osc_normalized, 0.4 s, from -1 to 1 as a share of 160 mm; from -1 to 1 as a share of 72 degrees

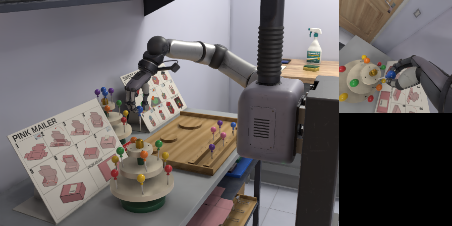R 433 62 311, 0 -1 -100, 39 92 -1, 18, tips 13 24 104, 20 55 105, 6 54 105, -8 36 47. Base. Camera -163 1025 676, 43 -84 -32, -90 -44 -3

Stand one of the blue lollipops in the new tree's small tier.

[-0.001, 0.015, -0.018, 0.000, 0.000, 0.000, 0.92, 0.000, 0.000, 0.000, 0.000, 0.000, 0.000, 0.000, 0.000, 0.000, 0.000, 0.000, 0.000, 0.000, 0.000, 0.000]
